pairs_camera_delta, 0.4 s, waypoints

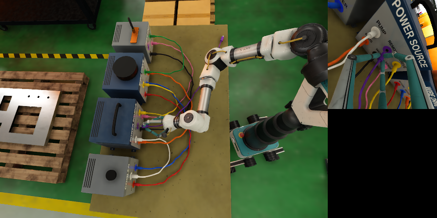R -96 92 1009, -77 14 62, -21 -98 -4, 13, tips 0 -14 198, 9 5 197, -12 8 199. Base. Camera 1089, -12 -32 -94

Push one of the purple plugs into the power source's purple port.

position x=-9 y=-1 z=+1 grip=-13 thumb thumb_x=-1 thumb_y=+9 thumb_z=-3 index index_x=-1 index_y=-2 index_z=-1 middle middle_x=+10 middle_y=-12 middle_z=-5 | base forward=+0 left=+0 turn_left=+0.0
